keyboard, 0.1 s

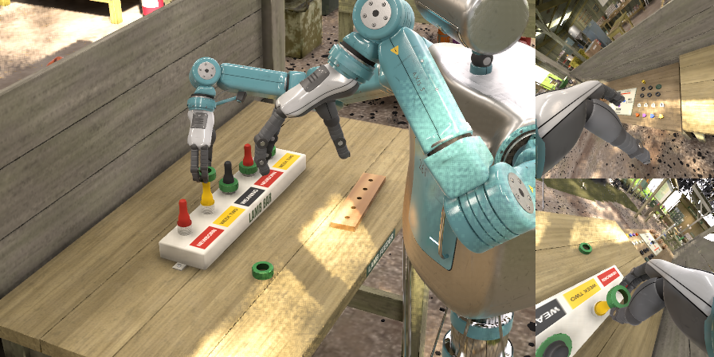R -166 935 1729, 0 100 0, -18 0 -98, 40, tips 15 20 124, 24 76 125, 6 75 125. L 37 557 1066, 0 100 0, 97 0 25, 96, tips 15 12 123, 21 -106 124, 4 -106 125. Base. Camera 1087, -1 48 87, 100 2 0

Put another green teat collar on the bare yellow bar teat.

R> f6 x15
